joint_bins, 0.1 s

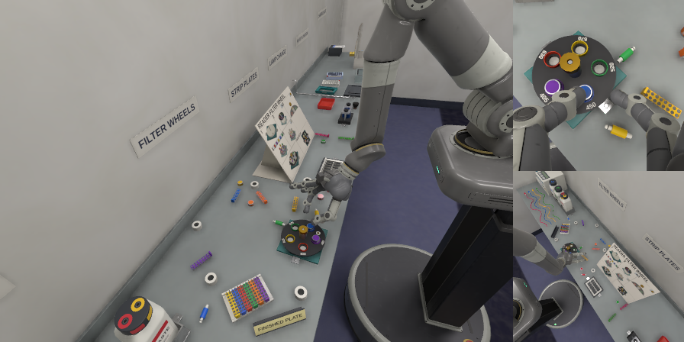R joints -13 40 -2 143 -12 -49 102, 493 160 72, 51 37 -78, 60 -80 0, 32, tips 0 -29 176, 30 124 157, 0 27 178, -30 125 157. Torso joints 844. Camera 431 757 744, 30 -72 -62, -95 -31 -9

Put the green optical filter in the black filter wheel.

129 126 122 131 133 126 133 56 128 128 128 128 128 128 128 128 128 128 128 128 129
